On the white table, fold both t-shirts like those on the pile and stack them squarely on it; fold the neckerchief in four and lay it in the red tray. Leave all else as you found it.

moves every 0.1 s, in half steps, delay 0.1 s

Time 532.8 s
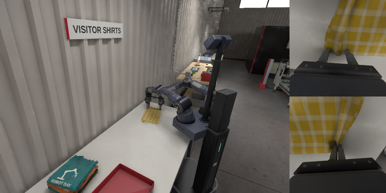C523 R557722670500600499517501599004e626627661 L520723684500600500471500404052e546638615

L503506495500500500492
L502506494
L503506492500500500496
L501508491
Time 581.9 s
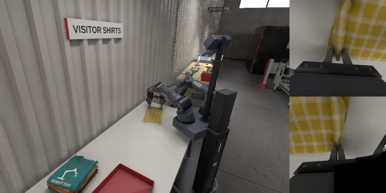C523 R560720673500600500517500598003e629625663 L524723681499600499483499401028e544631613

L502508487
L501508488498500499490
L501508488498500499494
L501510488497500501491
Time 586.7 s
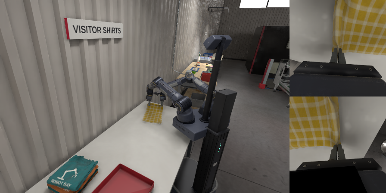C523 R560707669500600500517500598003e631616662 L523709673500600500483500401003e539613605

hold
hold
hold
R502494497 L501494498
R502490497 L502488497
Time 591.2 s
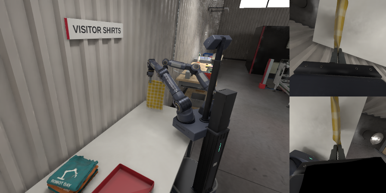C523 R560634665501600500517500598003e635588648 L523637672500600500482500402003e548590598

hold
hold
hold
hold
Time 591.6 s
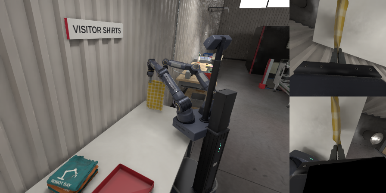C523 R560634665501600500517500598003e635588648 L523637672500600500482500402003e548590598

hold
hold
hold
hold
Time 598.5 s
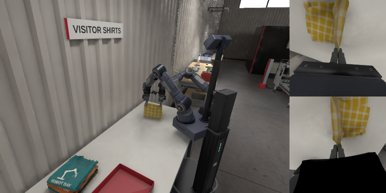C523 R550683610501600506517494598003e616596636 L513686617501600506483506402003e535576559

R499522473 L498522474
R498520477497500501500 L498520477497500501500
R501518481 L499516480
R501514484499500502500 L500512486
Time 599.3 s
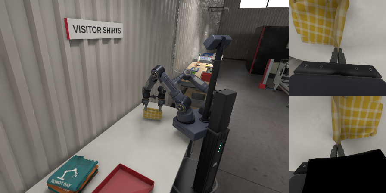C523 R549690603500600504518496598003e612599634 L512693610501600505483505402003e533577558

hold
L503498499
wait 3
L503498502
hold
hold
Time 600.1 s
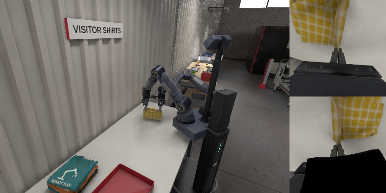C523 R549690603500600504518496598003e612599634 L512693610501600505483505402003e533577558

hold
R503504495 L502502494
R502508489 L501506488
R501516484 L499512483499500502500
R499520480 L499516480
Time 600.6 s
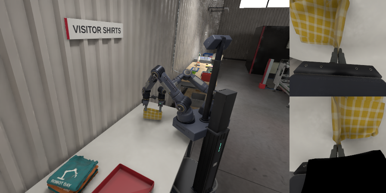C523 R548692602500600504518496598003e611600633 L512695609501600504483505402003e532578558

R499524476 L498520477
R499524473500498500500 L498520477
R499528473e481526489 L499522476
R498528474498500499500 L498524474
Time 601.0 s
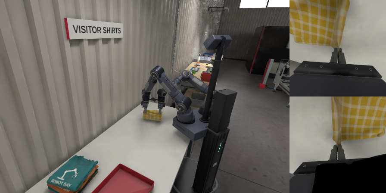C523 R548697597500600504517496599003e607604630 L511699604500600504483504402003e531579557

R499528476 L499524476497500501500
R499526476 L498524477
R501528474 L498524477
R498530474499500502500 L498524477
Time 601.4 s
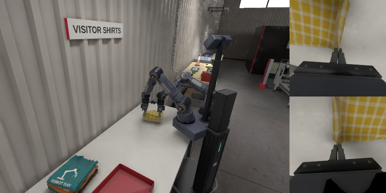C523 R547703591501600503517497598003e604608627 L510705599500600503483503401003e528581557

R498530477497500501500 L498524477497500501500
R498528477 L499526480
R499530476497500501500 L499526480497500501500
R499530476 L499526480
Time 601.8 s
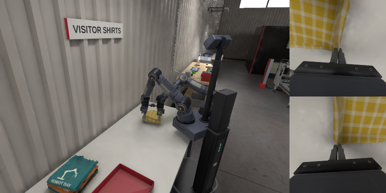C523 R546710586501600502517498599003e601612624 L509711595500600501483502401003e526584558

R499528480499500502500 L499524480499500502500
R499524483499500502500 L499522483499500502500
R500518486 L501516488
R501512488 L501510491497500501500
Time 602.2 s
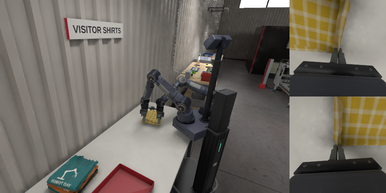C523 R545716582500600501517499598003e598616621 L508716591500600500483500401003e524587560

R502506494 L502504494
hold
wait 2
R504498501 L503498502
R505498503 L504498505500502500500 B500500503
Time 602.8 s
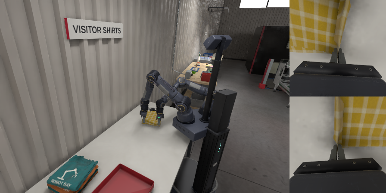C523 R545718581500600500517499599003e598616620 L508717590500600499483499401003e524588560

R504498508498502499500 L505498511 B500500506
R505498511498504499500 L506498516502504501500 B500500508
R507500514500504500500 L507498522502504501500 B500500511
R508500517500506500500 L509498526500506500500 B500500513
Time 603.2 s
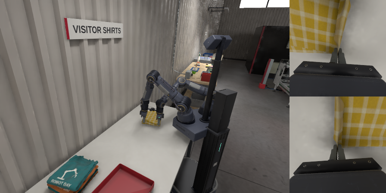C523 R545717581501600500517500598003e597616621 L508717590500600500482500402003e524588559

R508498520500506500500 L510498528500506500500 B500500516
R509498523500508500500 L512498532500508500500 B500500518
R511498524500508500500 L514498533500508500500 B500500520
R511498527500508500500e509500526 L513498538500508500500 B500500521
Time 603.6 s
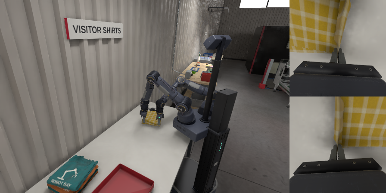C523 R545718581501600500517500598003e595615622 L508717590500600500482500402003e524589557

R512498529500508500500 L514498540500508500500 B500500522
R512500529500510500500 L516498542500510500500 B500500523
R512498529502510501500 L516498542502510501500 B500500523
R512498529502510501500 L513498542502510501500 B500500523
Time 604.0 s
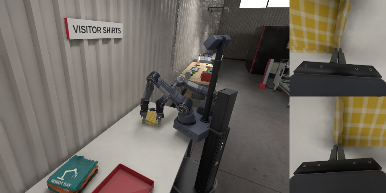C523 R545718581501600500517500598003e593614624 L508717590500600500482500402003e524590555

R512498529500508500500 L513498542500508500500 B500500524
R512500529500508500500 L514498540500508500500 B500500523
R510498528500508500500 L513498538500508500500 B500500521
R509498526500508500500 L514498536500508500500 B500500520
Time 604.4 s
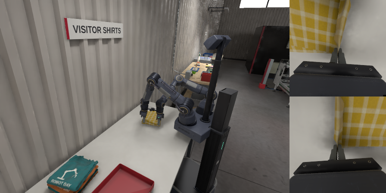C523 R545718581501600500517500599003e590612625 L508717590500600500483500402003e525592552

R511498524500508500500 L512498532500508500500 B500500518
R510500521500506500500 L510498528500506500500 B500500516
R508498517500506500500 L509498526500506500500 B500500514
R507498514 L507498522 B500500512
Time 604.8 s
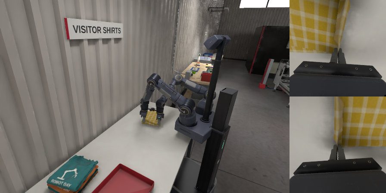C523 R545718581501600500517500599003e588610625 L508717590500600500483500402003e525593550

R507498512500504500500 L506498516499504502500 B500500509
R504500508 L507498512 B500500507
hold
R503498502
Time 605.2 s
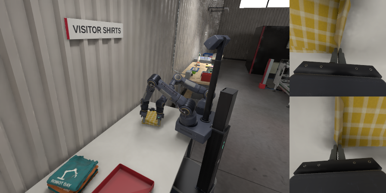C523 R545718581501600500517500599003e587610625 L508717590500600499483499401003e526594550

L503498499
hold
hold
R503498499500500500504
hold
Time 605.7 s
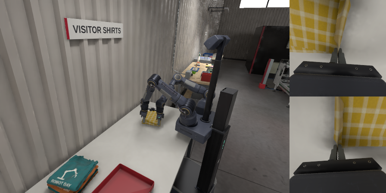C523 R545717581501600500517500599003e587610626 L508717590500600499483499401003e526594550

R502498501500500500509
R502496501
R503494502500500500515
R503492502
R503486502500500500506
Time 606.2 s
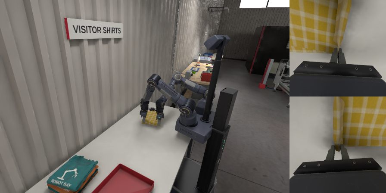C523 R545717582501600500517500599025e587609626 L508717590500600499483499401003e526594550

R502474504
R504464505499500502506
R506454506
R504450508500500500505
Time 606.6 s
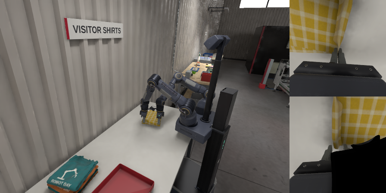C523 R546711582500600500517500599037e590605628 L508717590500600499483499401003e526594550

R504458512500504500500
R503472517500510500500
R502478526500514500500
R501482534500516500506
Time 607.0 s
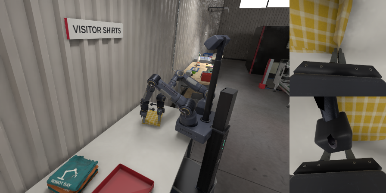C523 R546703585500600500521500598042e593600630 L508717590500600499483499401003e526594550

R499484545500516500500
R496486550500516500500
R494488556500518500500e517500533
R495488559500518500500e517502535
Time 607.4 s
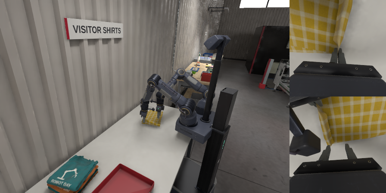C523 R545700595500600500533500594048e597598636 L508717590500600499483499401003e526594550

R493490560502516501500
R492492559502516501510
R490494555500518500500
R489496553499518502500
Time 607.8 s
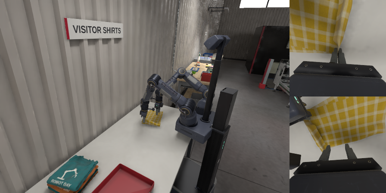C523 R543699608500600500545500589048e600598642 L508717590500600499483499401003e526594550

R490498548500520500500
R489500545500524500500
R487502544500526500500
R486504546502526501500
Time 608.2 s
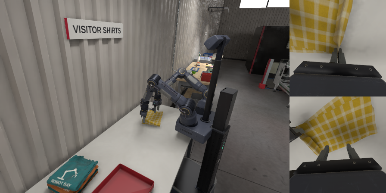C523 R540699618500600499559500581058e602599645 L508717590500600499483499401003e526594550

R487504544502526501500
R487508544500526500500
R485510545500526500500e497524515
R485512545500526500500
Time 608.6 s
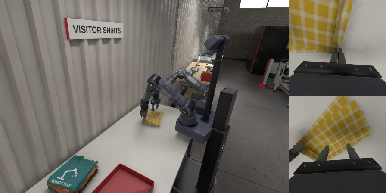C523 R536700628500600500573500568058e601602647 L508717590500600499483499401003e526594550

R484512542500524500500
R484512542500524500500
R483514544502526501500
R481518543502526501500
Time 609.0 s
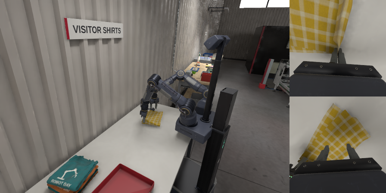C523 R532703637501600500585500553058e600607648 L508717590500600499483499401003e526594550

R482520541500526500500
R480520542500526500500
R480522542502524501500
R481524540502524501500
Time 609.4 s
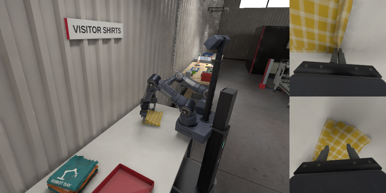C523 R528708646501600500593499536058e597614648 L508717590500600499483499401003e526594550

R480524537500524500500
R481522533500520500500
R484520528502518501500
R487516523502516501500
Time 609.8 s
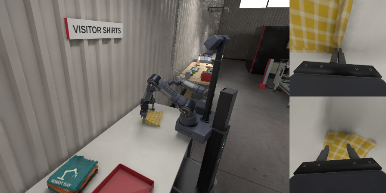C523 R523713654501600500598499520058e594623647 L508717590500600499483499401003e526594550

R491512518500510500500
R494510513499506502500
hold
R502500501502502501500
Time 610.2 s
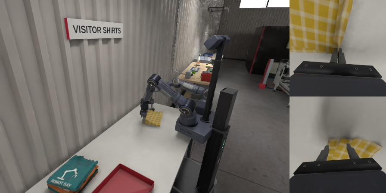C523 R521716658501600499599499513058e592627647 L508717590500600499483499401003e526594550

hold
R503498499500500500500
R503498499
hold
